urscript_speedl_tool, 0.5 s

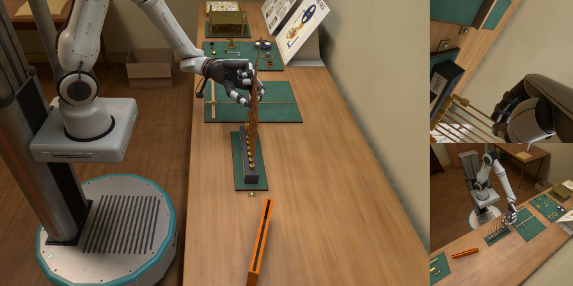R 115 574 831, 23 -1 -97, 97 1 23, 0, tips 21 56 176, 34 76 178, 9 77 177, -14 60 79, -31 60 72. Base. Camera 743, 1 67 74, 100 -1 0

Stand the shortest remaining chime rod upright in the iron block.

speedl(in_tool([0.011, 0.001, 0.001, 0.00, -0.03, 0.07]), a=5)
rq_move(255)
set_thumb([0.000, 0.000, 0.000])
set_index([0.000, 0.000, 0.000])
set_middle([0.000, 0.000, 0.000])
set_ring([0.000, 0.000, 0.000])
set_little([0.000, 0.000, 0.000])
set_base([0.000, 0.000, 0.000])
